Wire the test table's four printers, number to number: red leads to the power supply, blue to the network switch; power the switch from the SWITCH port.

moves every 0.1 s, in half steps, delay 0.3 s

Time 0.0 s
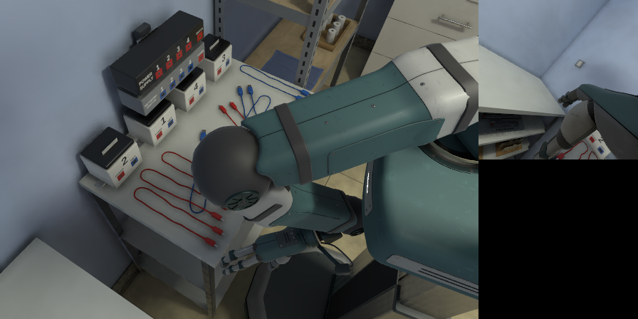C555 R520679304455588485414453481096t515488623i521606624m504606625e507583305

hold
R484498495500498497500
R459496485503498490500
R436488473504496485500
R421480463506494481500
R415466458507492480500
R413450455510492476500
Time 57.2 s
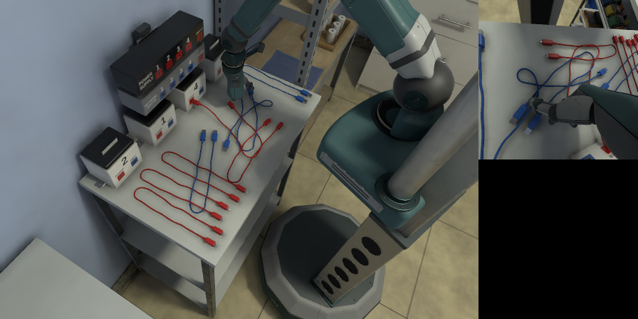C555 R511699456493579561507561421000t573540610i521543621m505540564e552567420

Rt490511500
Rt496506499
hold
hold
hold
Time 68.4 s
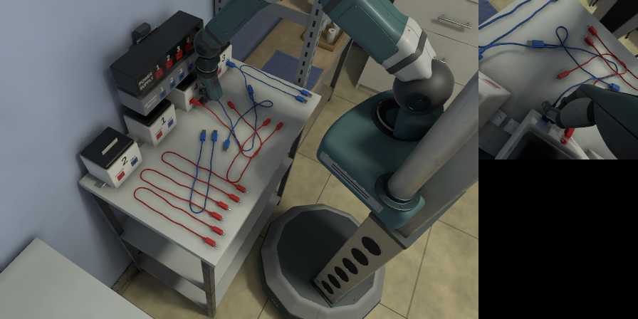C555 R483699451447576538561565455000t550555612i521545618m505540564e544575416

Rt496500502i500500501
Rt515482503i500500501
Rt511475506
Rt510477505i500499499
Rt510502495i500498498
Rt509517489i500498497
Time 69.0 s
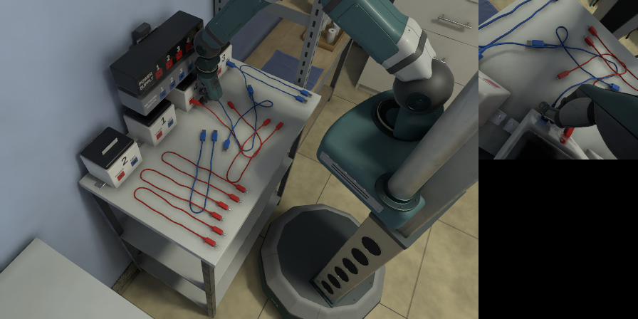C555 R483699451447576537561565455000t557546615i521546620m505540564e544575416

Rt508520487
hold
Rt500505497i499500501
Rt498501500i499500502
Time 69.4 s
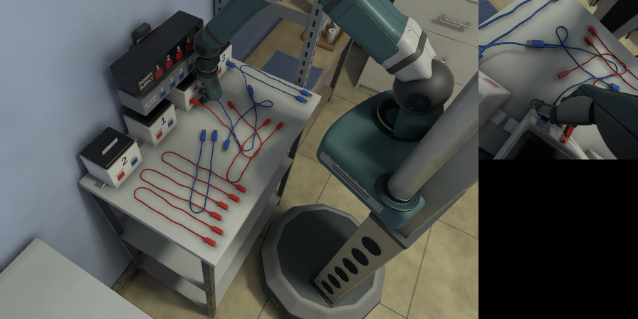C555 R483699451447576537561565455000t570547609i521544617m505540564e544575416

hold
Ri500500502
Ri501501502
R502498499i502500501
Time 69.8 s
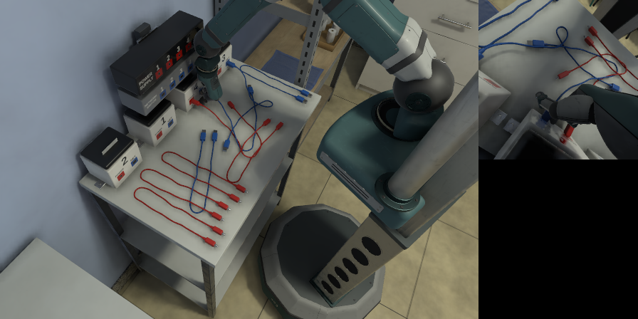C555 R483699451447576537561565455000t570555604i520545619m505540564e544575416

R505496496i502500498
R516486491i501500497
R531476488499506498500i500502498
R553472491499520498500i499501498
R569476499496536498500i499500500
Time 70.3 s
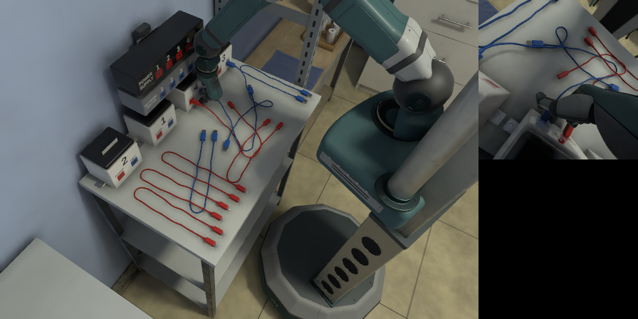C555 R483699451447576537561565455000t570555604i522545620m505540564e544574415

R584482510496554498500i499499502
R593488519495568496500
R596492524495574496500
R590498526495572496500
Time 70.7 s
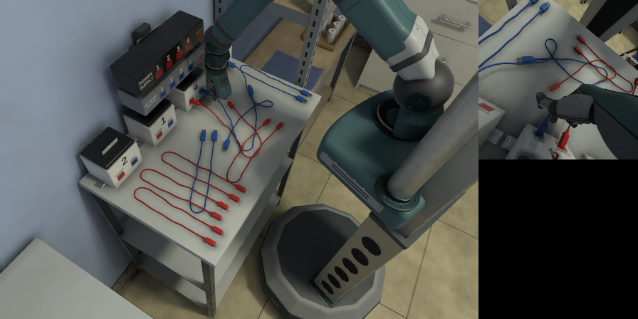C555 R493694450453577543555564447000t570555604i521546617m505540564e549567414

R571510520496556495500
R548522515498538497500
R526528508499520498500
R510526503
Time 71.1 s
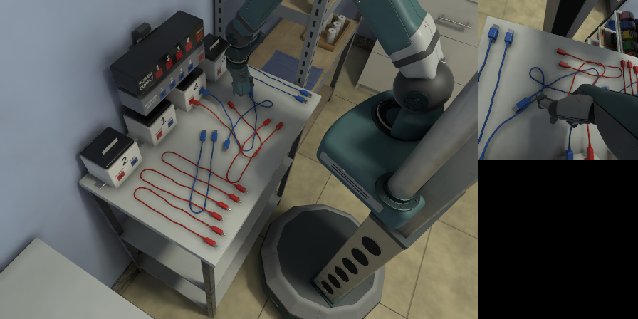C555 R511692454476579557528562427000t570555604i520545619m505540564e556561418

R503518500500502500500
hold
R498502501
hold
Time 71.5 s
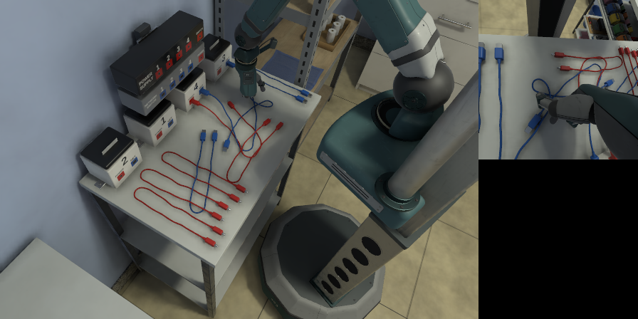C555 R520697457492580560510560421000t570555604i520545619m505540564e556563421

hold
hold
Rt494502502
Rt489500506
Rt491499506
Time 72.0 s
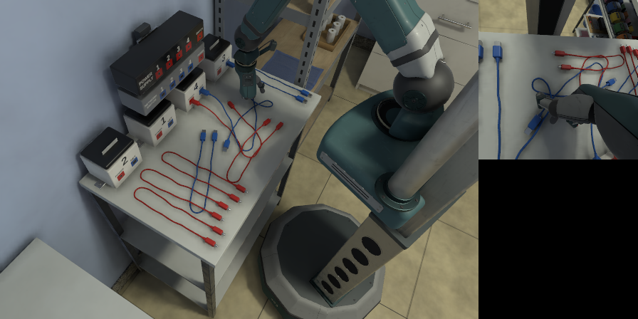C555 R520698458492580560510560421000t570555604i520545619m505540564e556564421

hold
Rt499499501
hold
hold
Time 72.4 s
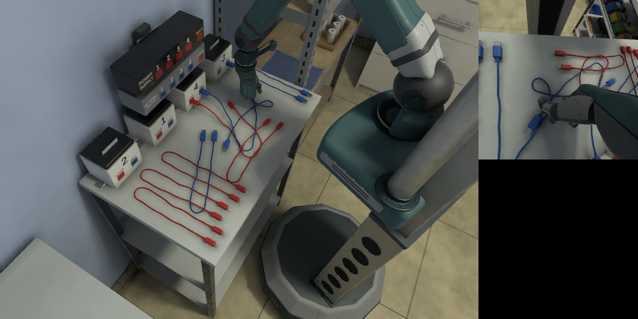C555 R520698458492580560510560421000t560555610i520545619m505540564e556564421

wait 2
R500504510
R497510522500498500500
R493520535499496498500
R493526538499494498500
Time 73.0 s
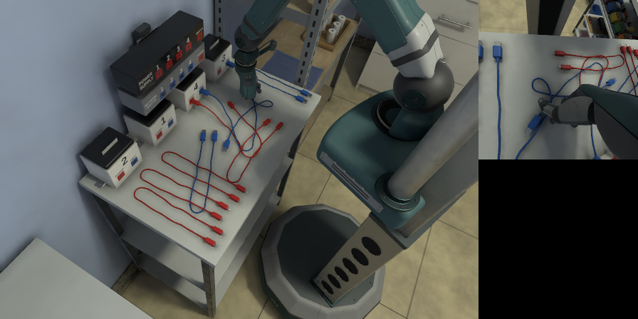C555 R520698458492580560510560421000t560554610i520545619m505540564e556564421

R496528528
R498526514501498502500
R498518504
R498510501
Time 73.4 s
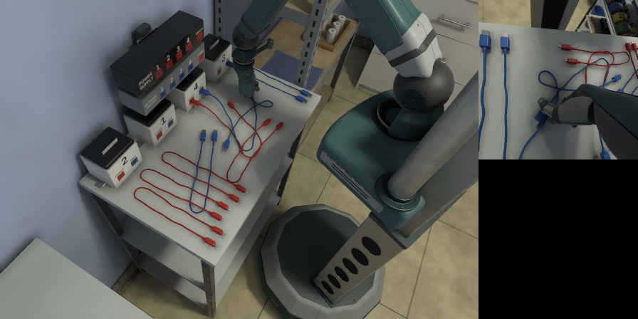C555 R519702464491580559513560421000t560554610i520545619m505540564e555569425

R494504499
R490502497
R482500496
R478498497
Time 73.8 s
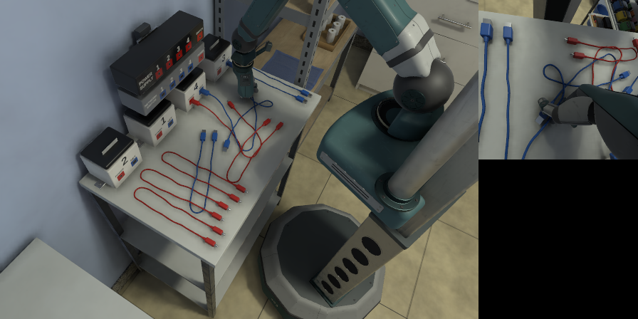C555 R518706465490580559513560421000t560554610i520545619m505540564e553572427

R475500496
R476500495
R474500494
R474500494
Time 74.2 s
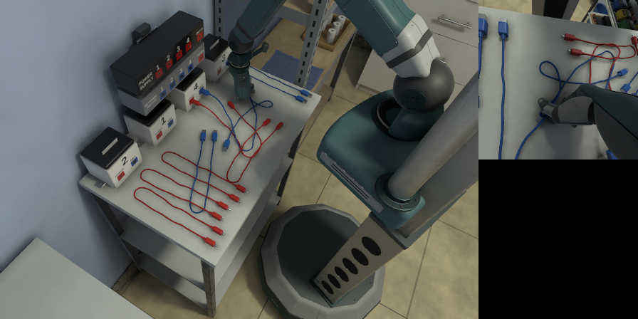C555 R515706465490580560513560421000t560554610i520545619m505540564e552573427

R475500496
R480500497
R486500498
R496498498
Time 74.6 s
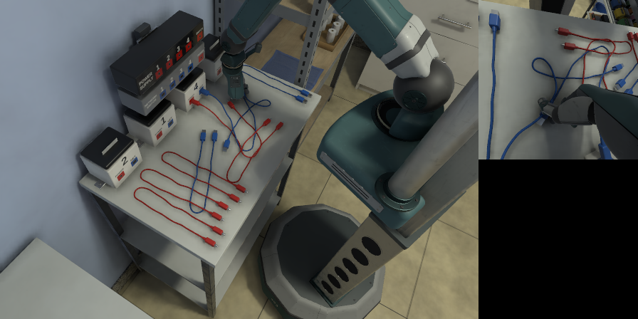C555 R510706464490580559513560421000t560554610i520545619m505540564e549575425

R506492501
R514486502
R518482504
R520480503
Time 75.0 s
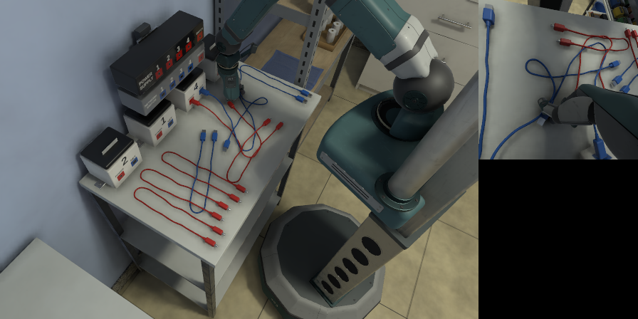C555 R507706463490580559513560421000t560554610i520545619m505540564e548576425

R518478497
R512476489
R500482480
R493490473
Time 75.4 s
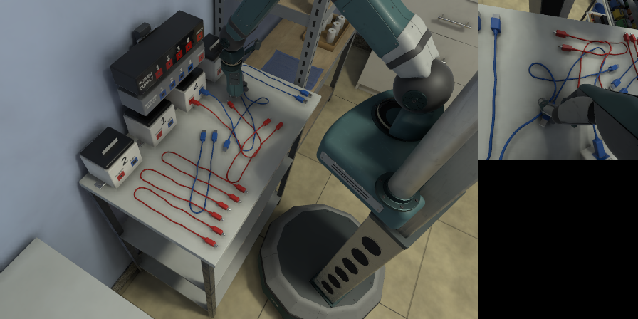C555 R510703464490580560513560421000t560554610i520545619m505540564e551572425

R490496465
R490496463
R493496473
hold
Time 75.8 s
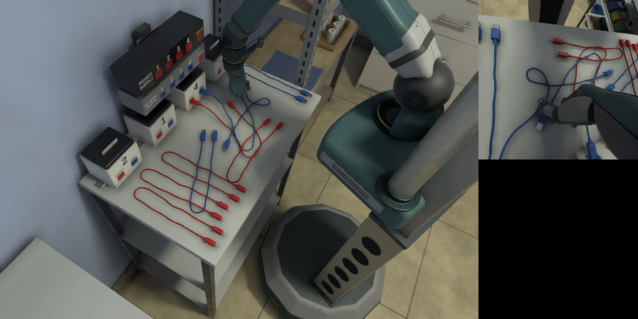C555 R511699461490580560513560421000t560554610i520545619m505540564e552569422

hold
hold
R499504508500492500500
R495508516500484500500
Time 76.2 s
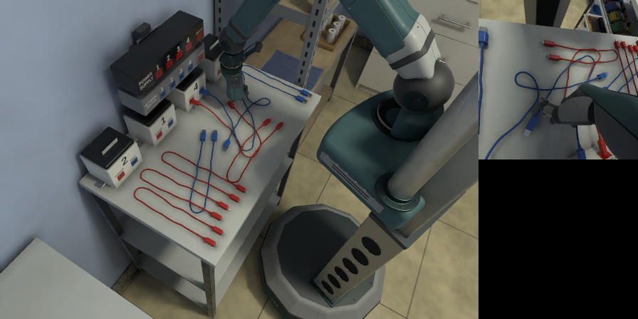C555 R510698454490580560513560421000t560554610i520545619m505540564e551567419

R493514525500478500500
R493520528500476500500
R495524521500482500500
R497522510500490500500
